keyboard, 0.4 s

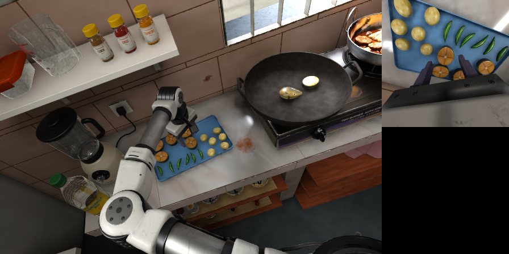R -173 672 462, 0 100 0, -62 0 -78, 62. Base. Camera 1382, -19 78 59, 97 24 0

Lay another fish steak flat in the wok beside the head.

> d1 f30 w1 e1
